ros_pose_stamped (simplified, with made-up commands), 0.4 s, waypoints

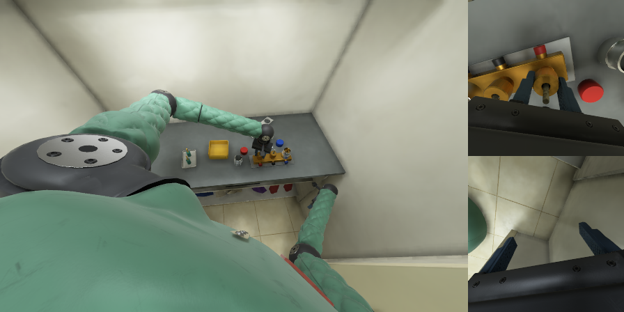R 732 -233 577, 0 0 -100, 95 -30 0, 110. L 674 219 868, 0 0 -100, -21 98 0, 39. Base. Head 34 55. Camera 124 44 1677, 46 31 -83, 56 -83 0
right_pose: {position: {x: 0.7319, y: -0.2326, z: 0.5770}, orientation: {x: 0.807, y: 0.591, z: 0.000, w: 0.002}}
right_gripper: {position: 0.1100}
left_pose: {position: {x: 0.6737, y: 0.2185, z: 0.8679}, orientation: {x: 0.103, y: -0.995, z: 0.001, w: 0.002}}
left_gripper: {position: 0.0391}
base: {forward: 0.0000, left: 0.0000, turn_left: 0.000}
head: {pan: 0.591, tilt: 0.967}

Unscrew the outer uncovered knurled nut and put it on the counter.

right_pose: {position: {x: 0.7317, y: -0.2326, z: 0.5770}, orientation: {x: 0.807, y: 0.591, z: 0.000, w: 0.002}}
left_pose: {position: {x: 0.6737, y: 0.2176, z: 0.8692}, orientation: {x: 0.527, y: -0.850, z: 0.002, w: 0.002}}
left_gripper: {position: 0.0292}
